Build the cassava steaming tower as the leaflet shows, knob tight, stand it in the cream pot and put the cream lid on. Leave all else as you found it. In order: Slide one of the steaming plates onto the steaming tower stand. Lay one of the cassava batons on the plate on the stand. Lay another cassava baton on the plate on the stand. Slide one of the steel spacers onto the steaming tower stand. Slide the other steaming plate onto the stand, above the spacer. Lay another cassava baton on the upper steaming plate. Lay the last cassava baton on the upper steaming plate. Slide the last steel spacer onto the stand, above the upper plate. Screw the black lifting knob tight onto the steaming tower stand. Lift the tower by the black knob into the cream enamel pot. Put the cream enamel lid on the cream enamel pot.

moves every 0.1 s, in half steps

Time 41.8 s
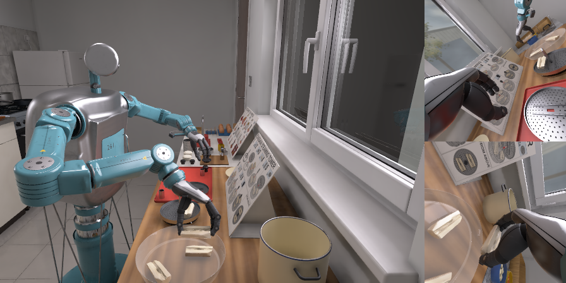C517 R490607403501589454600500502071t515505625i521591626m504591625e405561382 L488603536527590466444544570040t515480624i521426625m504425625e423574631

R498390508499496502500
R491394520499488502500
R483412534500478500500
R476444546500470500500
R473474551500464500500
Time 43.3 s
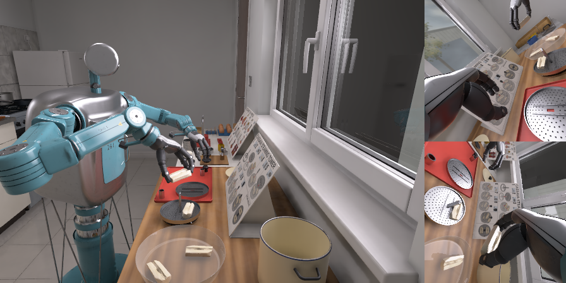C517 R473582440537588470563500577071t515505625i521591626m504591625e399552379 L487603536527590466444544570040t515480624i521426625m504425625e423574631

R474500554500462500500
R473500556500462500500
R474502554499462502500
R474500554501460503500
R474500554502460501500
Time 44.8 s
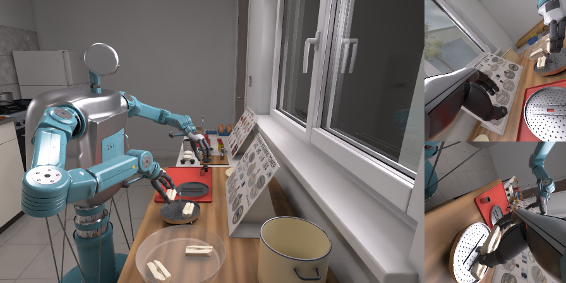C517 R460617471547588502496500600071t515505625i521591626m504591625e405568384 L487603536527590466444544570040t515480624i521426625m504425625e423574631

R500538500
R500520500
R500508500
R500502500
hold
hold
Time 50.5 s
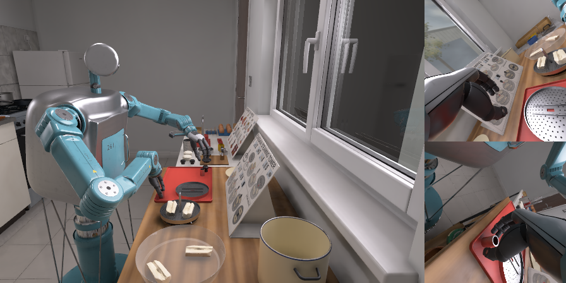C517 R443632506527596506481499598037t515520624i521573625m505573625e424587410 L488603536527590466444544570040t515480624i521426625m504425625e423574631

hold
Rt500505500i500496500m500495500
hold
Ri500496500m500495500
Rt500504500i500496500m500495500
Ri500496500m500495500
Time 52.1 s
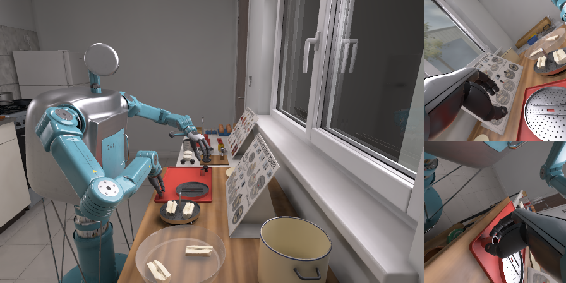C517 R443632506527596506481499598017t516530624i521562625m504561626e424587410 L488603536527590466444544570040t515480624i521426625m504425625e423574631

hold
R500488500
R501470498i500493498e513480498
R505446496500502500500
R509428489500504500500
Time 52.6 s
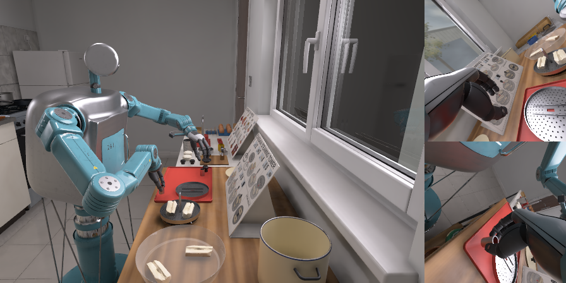C517 R444624505527596506482499598016t516530624i521562625m504561626e426584409 L488603536527590466444544570040t515480624i521426625m504425625e423574631

R517418478500508500500
R527416465500514500500
R535424451500520500500t500514496i499492497m500493497
R545442438500524500500t500516496i499491497m500492497
R553464427499528502500t500514496i500492497
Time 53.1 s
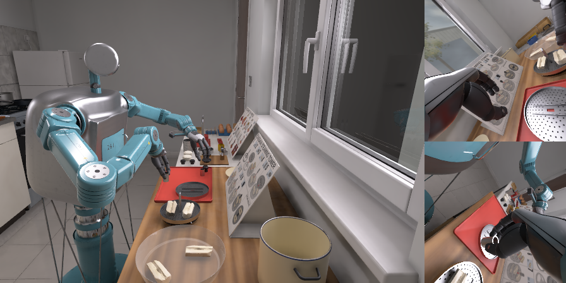C517 R451606495528596502496499600016t516530624i521561625m504561626e427572401 L488603536527590466444544570040t515480624i521426625m504425625e423574631

R559484421499530502500t500512497i500494498m501494497
R559496421500532500500
R558500422498530499500
R547498433498526499500
R534498453500518500500
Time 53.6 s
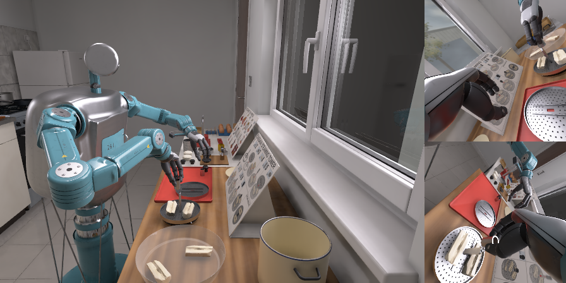C517 R467604473527596494524499597016t516530624i521561625m504561625e417567391 L488603536527590466444544570040t515480624i521426625m504425625e423574631

R519500474500510500500
R510500487498506499500
R506500494
hold
hold
hold
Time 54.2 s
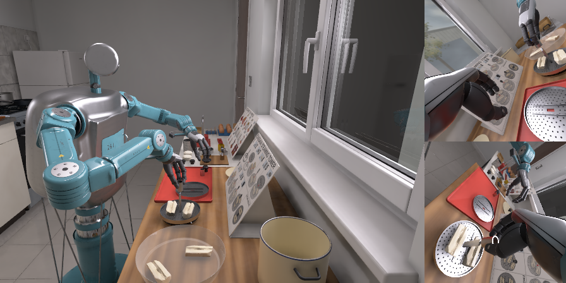C517 R469604470527596492528500596016t516530624i521561625m504561625e415567389 L488603536527590466444544570040t515480624i521426625m504425625e423574631

R500510500
R502522501498500499500
R502528501
R500528500
R498534499
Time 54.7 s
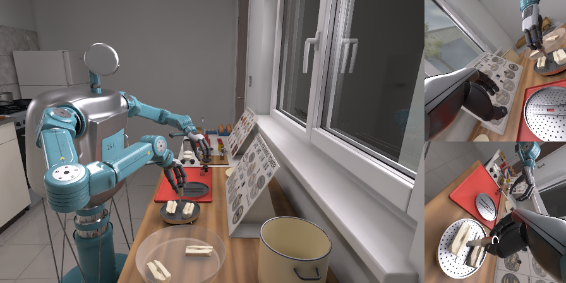C517 R469610470527596492528500596016t516530624i521561625m504561625e415569390 L488603536527590466444544570040t515480624i521426625m504425625e423574631

R498544499
R498550499502500501500
R496552500
R498540499e493510501
R500526500501500498500t500513496m500493497e497504501
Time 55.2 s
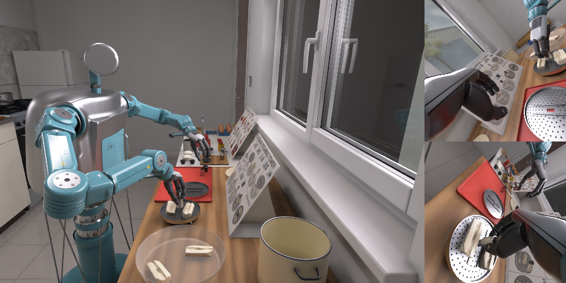C517 R469622470527596492528500596016t516530624i521561625m504561625e412573390 L488603536527590466444544570040t515480624i521426625m504425625e423574631

R500514500t500515496i499492498m500492497
Rt500513496i499494498
R501502498m501493497
Ri500494498
hold
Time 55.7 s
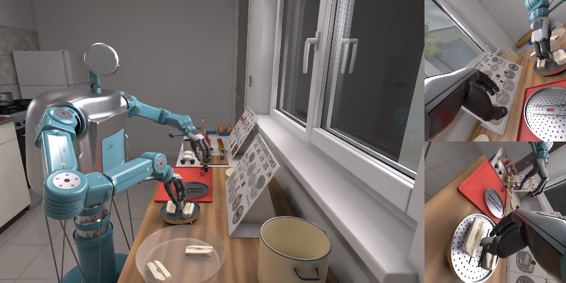C517 R469623470527596493528499596016t516530624i521562625m504561625e412574390 L488603536527590466444544570040t515480624i521426625m504425625e423574631

hold
R500504500
R499508502
R499508502
hold
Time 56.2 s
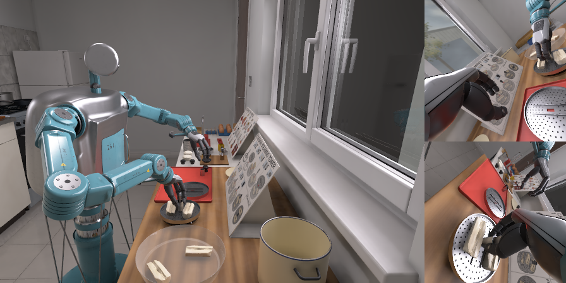C517 R469624470527596493528499596016t516530624i521562625m504561625e412574390 L488603536527590466444544570040t515480624i521426625m504425625e423574631

R500502500
hold
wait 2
R500502500
R500506500
R499510502
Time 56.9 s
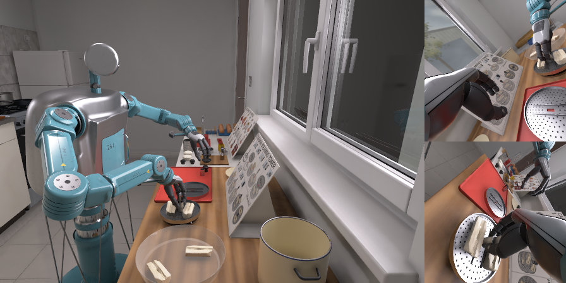C517 R469625470527596493528499596016t516530624i521562625m504561625e412575390 L488603536527590466444544570040t515480624i521426625m504425625e423574631

R499510502
R500510500t500514496i500493498m500492497
Rt500516495i499492498
Rt500518495m500492497
hold
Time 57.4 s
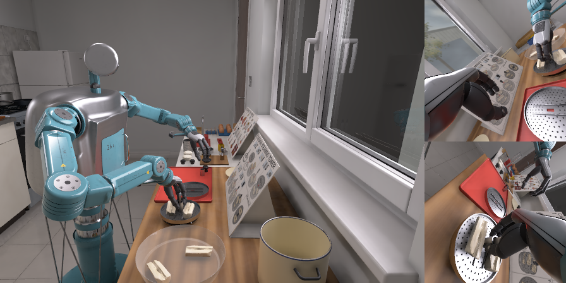C517 R468626471527596493528499596016t515529624i520561625m504560625e412575391 L487603536527590466444544570040t515480624i521426625m504425625e423574631

R501508498t501518494i500492497
hold
hold
R501504498
R501498498
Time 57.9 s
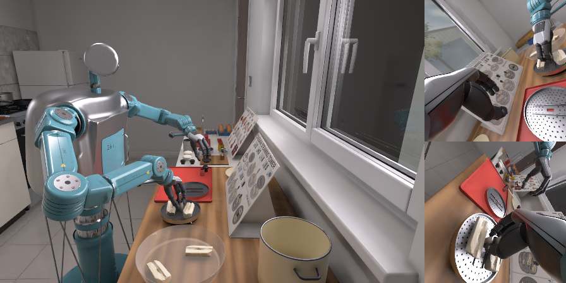C517 R468626471527596493528499596016t515530624i521561625m504560625e412575391 L487603536527590466444544570040t515480624i521426625m504425625e423574631

R501492498
R501488498499500502500
R503488499501500507500t500512497i499495499m501493497
R504488500502500513500
R504494500501500510500
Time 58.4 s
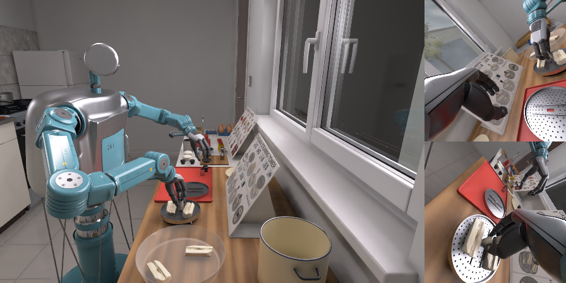C517 R469623471521597493528500596016t515529624i521561625m504561625e413574391 L488603536527590466444544570040t515480624i521426625m504425625e423574631

R502502501
R500504500
hold
hold
hold
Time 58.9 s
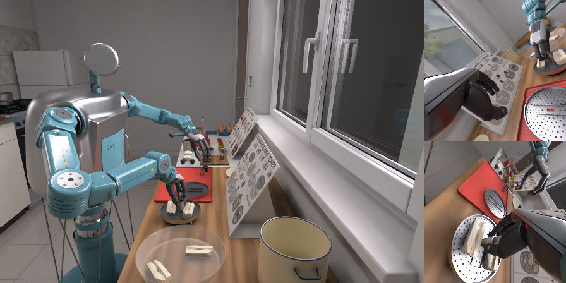C517 R469624471521598493528501596016t515529624i520561625m504561625e414574391 L488603536527590466444544570040t515480624i521426625m504425625e423574631

R500504500
R499508502
hold
R500504500
R500502500
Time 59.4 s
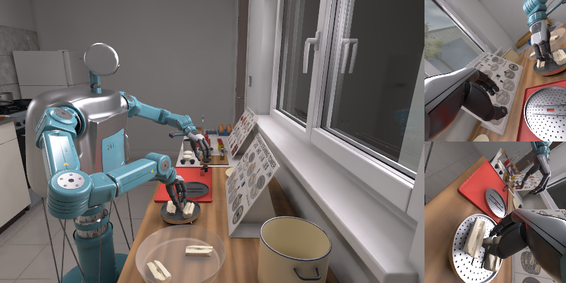C517 R469625471521598493528501596016t515529624i520561625m504561625e414574391 L488603536527590466444544570040t515480624i521426625m504425625e423574631

hold
hold
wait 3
R497500501
hold
hold
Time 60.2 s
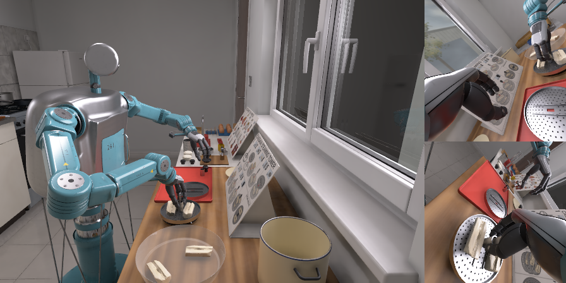C517 R469625471521598493528501596016t515529624i520561625m504561625e414574391 L488603536527590466444544570040t515480624i521426625m504425625e423574631

hold
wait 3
R498502499
R498504499
R500506500
R500508500
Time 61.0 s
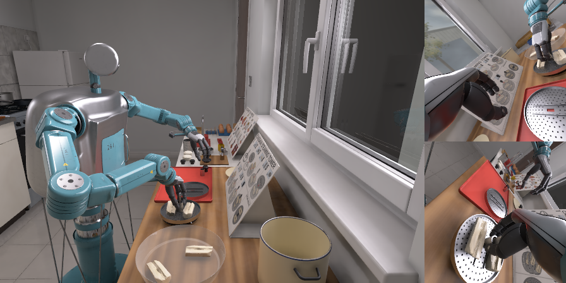C517 R468626471521598493528501596016t515529624i520561625m504561625e413575391 L488603536527590466444544570040t515480624i521426625m504425625e423574631

R500506500
R500504500
Rt500514496i500494498
Rt500515496i500493498m500492497
Rt501517495i500492497m500491496
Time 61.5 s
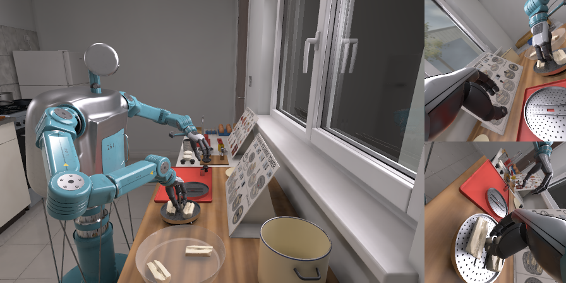C517 R469627471521598493528501596016t515529624i521561625m504561625e413575392 L488603536527590466444544570040t515480624i521426625m504425625e423574631

Rt501518495
Rt501514496i500494498m501493497 Lt500498500i500502500m500502500
R500502500500502500500t500505499i500498500m501498499 L500504500503508499500t500492500i500507500m500507500
Rt500499500i500501500m500501500 L501510498503516499500t500499500i500502500m500502500
Rt500498500i500501500m500501500 L503514499505524498500t501494500i500502500m500501500
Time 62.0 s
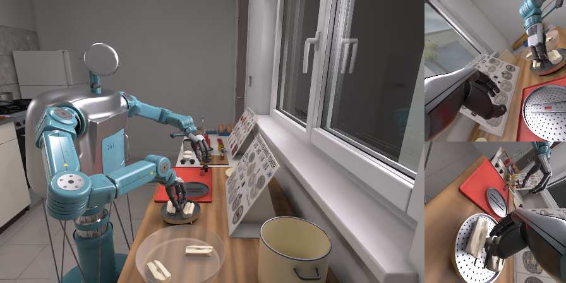C517 R469627471521598493529501596019t515528624i521562625m504562625e413575392 L487605536525590465449543575032t515476624i521430625m504429625e424573631

R497498501t500498500i500502500m500502500 L504518500508530498500t500500501i500501500m500501500
R495482502500498500500t500498500i500503500m500502500 L504520500510534499500t500497500i500504500m500504500
R493464505500500500500t500496500i500505500m500506500 L504520500510536499500t500497500
R489452515502506501500i500505500m500506500 L503520499509536496500t500495500i500504500m500504500
R487456527503512502500t501499500m500504500 L503520499509536496500i500503500m500504500
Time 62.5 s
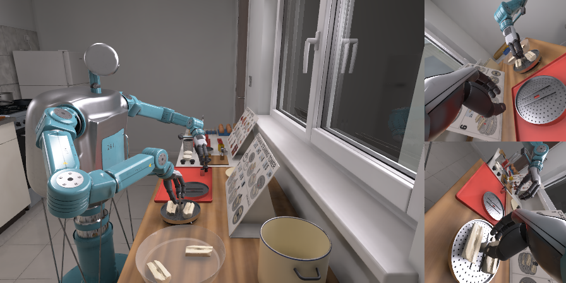C517 R467621472520598493530500595028t514524624i521567625m504568625e414573391 L488609536517593467473537589024t515472624i521434625m504433625e429571628

R489478544504522500500 L504520498510536499500t500494498i500504499m500502499
R490504559506530501500 L504520498510536499500t500499500i500501500m500501500e526508474
R490516566510534503500 L504520498508536498500t500496499i500501500e528506470
R489518567510534503500 L503520499509536496500t501490498i500506499m500503500
R487518567508534502500 L503522499511534497500t500502501i500500501m500501501
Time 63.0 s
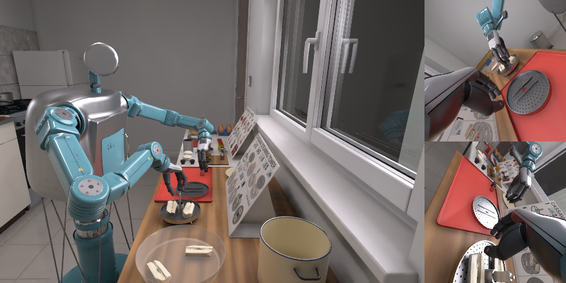C517 R464621489516599495556495583029t515525624i521568625m504569625e420582401 L489615536508595471508529595010t516463623i521439624m504437625e436574620

R490520566509536500500 L504522498510534499500t500499500i500501500m500501500
R490518566511536501500 L502520497510536499500t499507502i500497501
R490518566510534503500 L502520497510536499500
R489518563508534502500e510544575 L503520499511534497500m500499500
R491518560507532499500 L503520499511534497500t500502500
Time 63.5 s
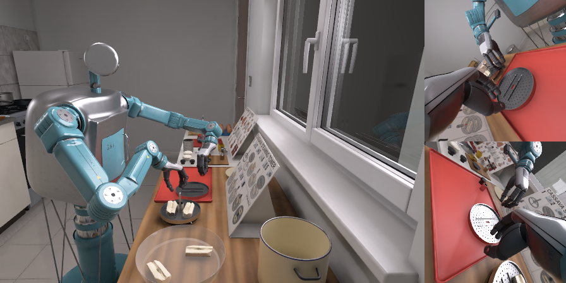C517 R461626506513599498580491560029t515525624i521568625m504569625e423596420 L489621535502597478539520590018t515470625i521437625m504436625e444575610

R493512544504524500500 L504520498511536497500
R495508529504514500500 L502522497510536499500
R498504515503508499500 L502520497510534499500
R498502508 L502518497508532498500
L501514498506524497500
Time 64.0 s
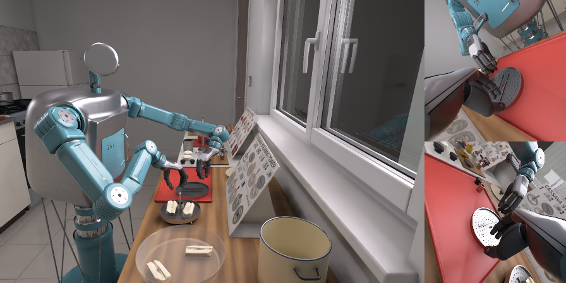C517 R460627512513599499585489551029t515525624i521568625m504569625e423601429 L489626535498599485565513575019t515470624i521437625m504436625e451575598

R500502500 L501510498505514498500
L502506501504508500500
hold
R500500500 L500502500501502498500
hold
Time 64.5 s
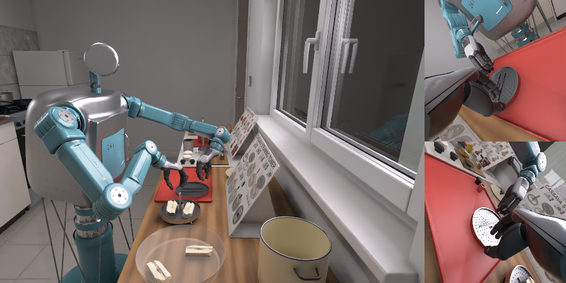C517 R460627512513599499585489551029t515525624i521568625m504569625e423601429 L489627535498599488570510571019t515470624i521437625m504436625e453574594

L500500500500500500500
hold
hold
R500514500t500504500i500498500m500497500 L500514500
R500528500t500505500i500496500m500495500 L500528500
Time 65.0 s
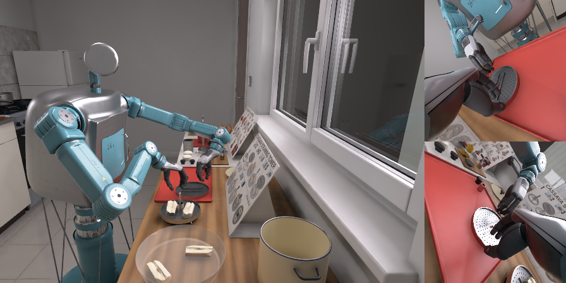C517 R460629512513599499585489551026t515526624i521567625m504567625e423601429 L490629535497599488569511571019t515470624i521437625m504436625e453575594

R500534500i500496500 L500534500
R500530500t500505499m500499500 L500530500e501504494
R500526500t500501500m500499500 L500524500
R500520500t500504499i500497499m500498499 L500518500
R500510500t500499500i500499500m500499500 L500512500
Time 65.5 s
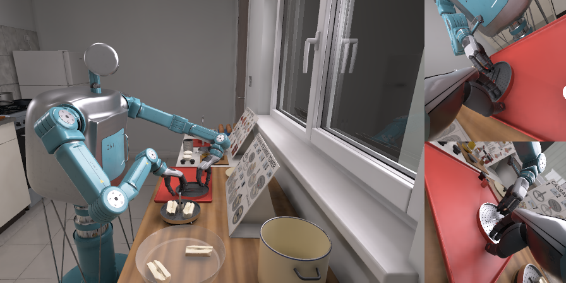C517 R460635512513599499585489551018t515531624i521563625m504564625e420603428 L490635535497599488569511571019t515470624i521437625m504436625e452577592

L500506500i500499500
Ri500501501
hold
Rt500501500i500499500m500497500 Lt500497500i500502500m500502500
Rt500504500i500495500m500495500 Lt500495500i500504500m500504500
Rm500495500
Ri500495500m500495500 Lt500495500i500504500m500504500
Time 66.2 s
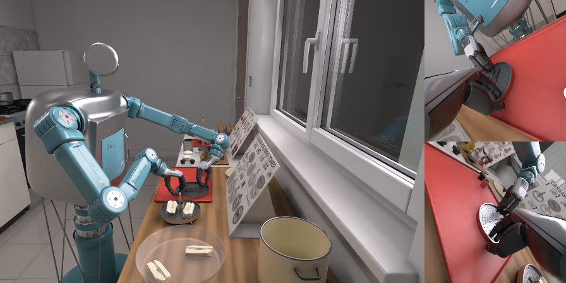C517 R460635512514599500585488551013t515533624i521562626m504560625e420604428 L489635535497599487569511571013t515466624i521438625m504439625e452577592

Rt500503500i500493499m500495500 Lt500496500i500505500m500504500
Rt500503500i500493499m500495500 Lt500496500i500506500m500504500
Ri500493499m500495500 Lt500501500i500507499m500504500
Rt500503501i500493500m500495500 Li500508499m500504500
Rt500503500m500500499 Lt500500499i500509499m500504500
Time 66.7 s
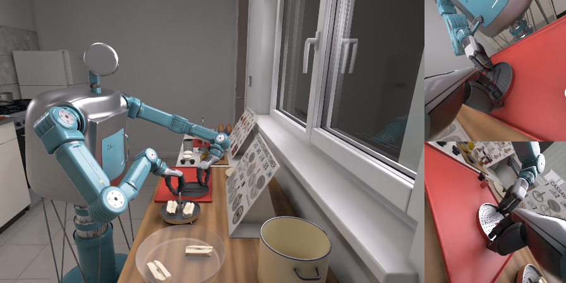C517 R460635512514599500585488551003t516536624i521556626m504554626e420603428 L489635535497599487569511571006t515465625i521442626m504445625e453577592

Rt500504500i500494499 Lm500505500
Rt500503499i500494498m501496499 Lt501491498i499507497m500501499
Rt500510496i499490496m501492498 Lt502484495i499511495m500503498
Rt501518493i498486494m501490496 Lt502478492i499513493m500505496
Rt502520492i498485494 Li499511495m500507496
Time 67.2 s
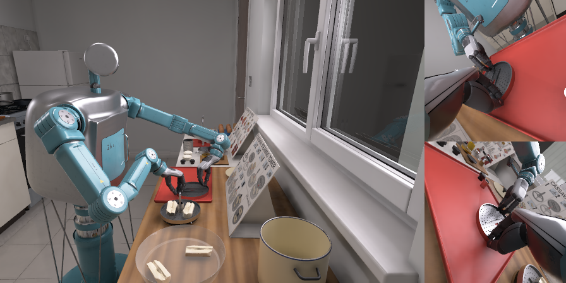C517 R460635512514599500585488551000t515539624i521552626m504552626e420603428 L490635535497599487569511571000t515461624i521448625m504447625e453577592

R498504496m500491495 L501504503
R499490497i500487494 L501490503m501507497
R500472496499500502500 L499470502
R501444487499492502500 L496444495501492498500
R501428470500484500500e526460462 L490428490500482500500
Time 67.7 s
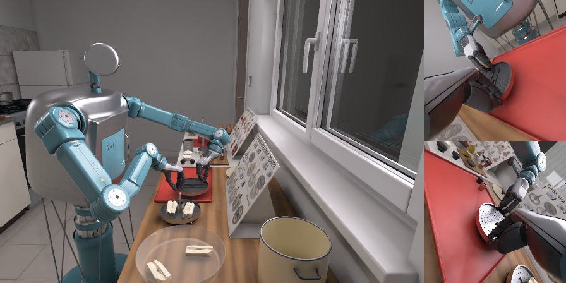C517 R460629511513599500584489553000t516539624i522552625m503552626e422602427 L489630534498599488568510572000t515460624i521447625m504447625e452575594

R505422455500476500500 L485420482500474500500
R508422445499468502500 L479420476500468500500
R509426440499464502500 L474422474500464500500
R510432439500464500500 L473430471500462500500e488474541
R512446438500464500500 L472444468498462499500e489476535
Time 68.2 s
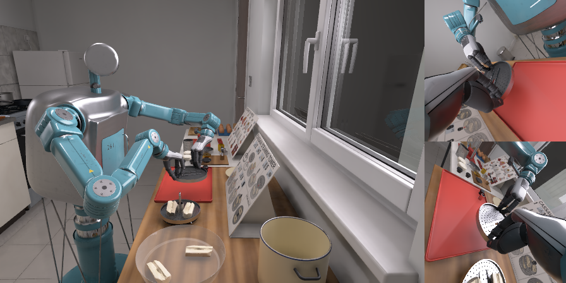C517 R462608496513599504563489577000t516539624i522552625m503552626e425586409 L483609527502599488542510590000t515460624i521447625m504446625e450569606

R514460439499462502500 L472458468500462500500t501483493m501509495
R516476440499462502500 L471474465499460502500
R517488441500462500500 L471486463500460500500
R519496442500464500500 L469494462500462500500
R521500443500464500500 L468496459498462499500
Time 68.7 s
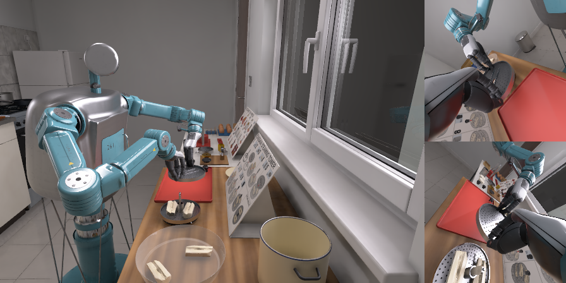C517 R466603481511599507534489594000t516539624i522552625m503552626e419574395 L475604517506599490509509599000t515460624i521447625m505447625e448567610

R522502446499462502500 L468498459498462499500
R521502447499462502500 L467498456500462500500
R520502449500464500500 L468500454500462500500
R521502450500464500500 L468500452500460500500
R522500453500462500500 L469500450500460500500
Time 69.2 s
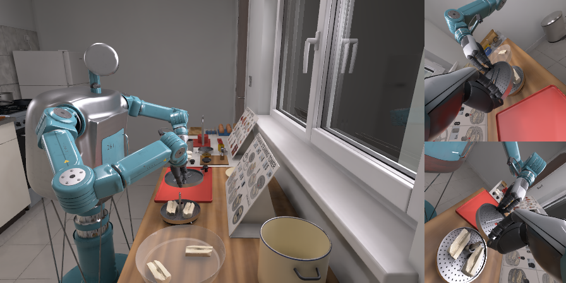C517 R471603468507599511500489599000t516539624i522552625m503553626e418572393 L467604505509599492474510596000t515460624i521447625m505447625e451569604

R521500455497462501500 L470498448500462500500i499510496
R520502456497462501500 L471498446498462499500
R521502459498464499500 L470500444498460499500e520518420
R520502461500464500500 L471500442500460500500
R518504464500464500500 L473502443501462498500
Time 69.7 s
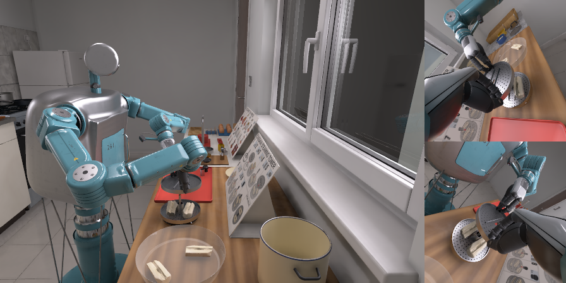C517 R476604457503599513466489593000t516539624i522552625m503553626e424571398 L459604490511599496443510582000t515460623i521447625m505447625e456574585

R513512473498470499500 L477512455501470498500
R508520482497480501500 L486518469500478500500
R506516490497490501500 L492516482500488500500
R506510494498494499500 L494510490500494500500
hold
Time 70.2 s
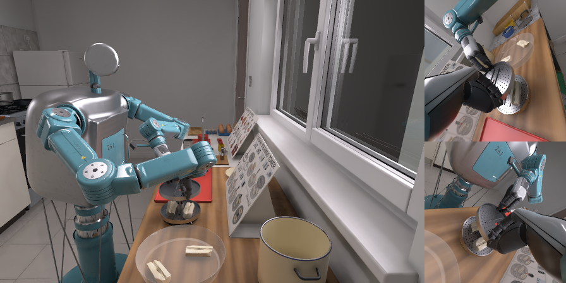C517 R478607453501599513453489588000t516539624i522552625m503553626e428571402 L457607484512599497433510573000t515460623i521447625m505447625e455578572

L497500501500498500500
L497500501
hold
hold
hold
R500504500500502500500 L501504503500502500500
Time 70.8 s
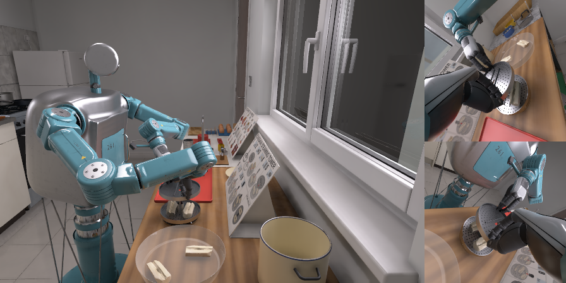C517 R478607453501599512453490588000t516539624i522552625m503553626e428571402 L456608484512599497432510573000t515460623i521447625m505447625e455578572

R500508500500504500500 L502508504
R500514500 L501514503
R500516500 L499516502i499509496m499510494
R498514499t502520492i498488495m502490495e499498497 L497514501
R498508499 L498508503
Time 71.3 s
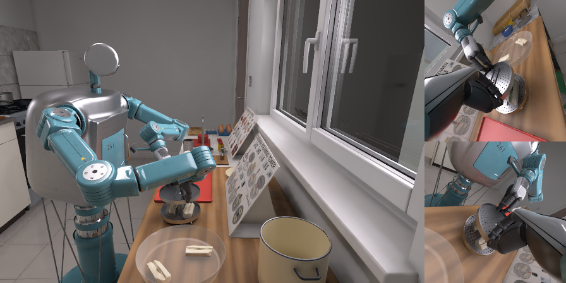C517 R478611454501599512454490588000t516539624i521552625m504553626e428572402 L457611484512599497433510573000t515460623i521447625m503447625e454580573

R501504498 L501504503t502482493m501509495
R505504498 L503504502
R503504499 L502506501500500500500
R500506500 L499506502
L499504502
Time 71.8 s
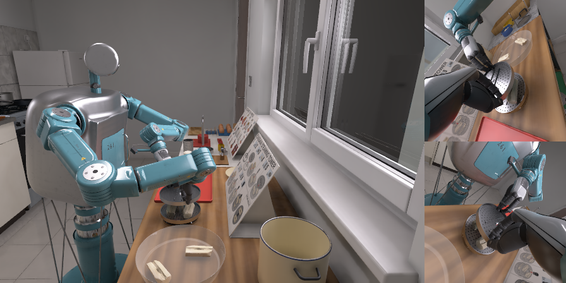C517 R478612454501599512454490588000t516540624i520552626m505553626e427572402 L457612484512599497433510574000t515460624i521447625m503446625e454581573

hold
hold
R501516498 L500518500
R501534498 L500534500
R500540500 L499540502
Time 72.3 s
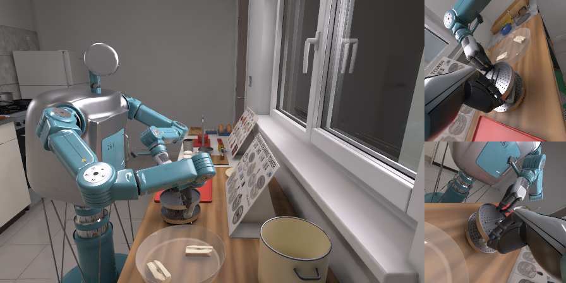C517 R478616453501599512454489588000t516540624i520552626m505553626e427573402 L457616484512599497433510573000t515460624i521447625m503446625e453582574

R500534500 L499534502
R500520500 L499520502
Lt501482493i500509497
R501500498
hold
Rt501515494i500491496m500492496 Lt500487495i499507498m501508496
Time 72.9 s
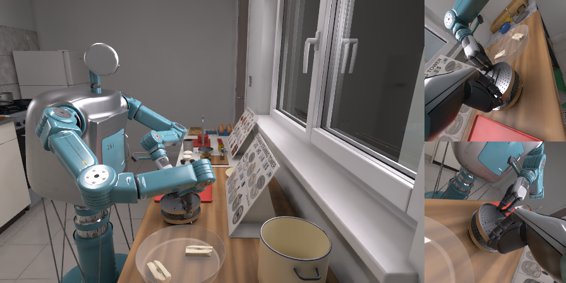C517 R478621453501599513454490588000t516540624i520552626m505553626e427575403 L457621484512599497433510574000t515460624i522447625m503446625e452585575

R500498500499502502500t500505499i500497499m500497499 L498500499500502500500t500496499i499502499m501503499
Rt500499500i500501500m500501500 Lt500501500i500499500m500499500
Rt500499500i499501500m500501500 Lt500501500
R500498500t500498500i499502500m500502500 L499498502500498500500t500502500i500498500m499498500
R500480500500498500500t500498500i500502500m500502500 L500480500t500502500i500498500m500498500e508486498
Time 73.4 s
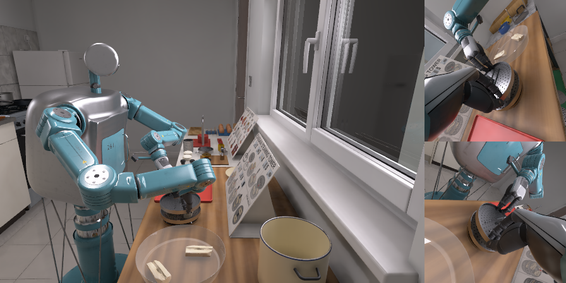C517 R478620453501599512455490589002t516538624i520554626m505555626e427575403 L457621484512599497434510574002t515462624i522445626m503444625e452585575

R500462496501500498500t500495500i500507500m500507499 L504460505t500506500i500493500m500494500
R504458477499510497500t500489500i500512500m500511499 L516452528496494495500t500511500i500488499m501489500
R509466452498520496500t500485500i500516500m500514499 L529458554492488493500t500516500i500484499m501485500
R514480430497528494500t500482500i501517500m500515500 L543470578490482490500i500487500m501487500
R515492417495532493500t500486500i501513500m500514500 L552478591486478488500t500508500e480490599
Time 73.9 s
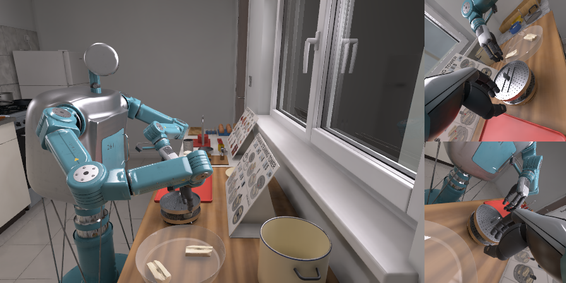C517 R480612447504599511463491593028t515525624i520569626m505568625e423571397 L461611492516599494429516569029t515475624i521431625m504431625e452581585

R516504410493534492500t500492500 L555484598486478488500m500497500e472488606
R515514412493536492500 L555484598487478486500e462488603
R515534417495534493500 L555486598487478486500e455486596
R514550427497528494500 L554484595487478486500e450482591
R511550449496520495500 L554484595486478488500
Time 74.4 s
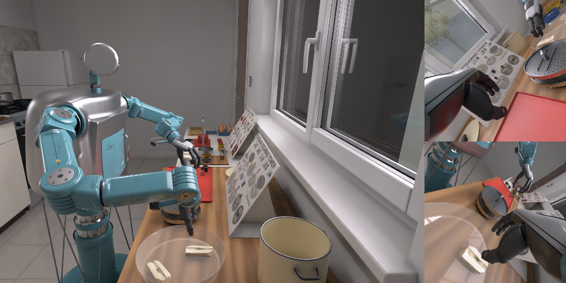C517 R484618422514599503495498600050t515514624i521579626m505580625e413570389 L478606519531594486420534549039t514480624i521426626m504426625e442577612

R507538472498512496500 L551486589488478489500
R502522488 L538490570492484491500
R501510494498502499500 L525494544495490493500
L514496524498494496500
R498502499 L507498511498496499500
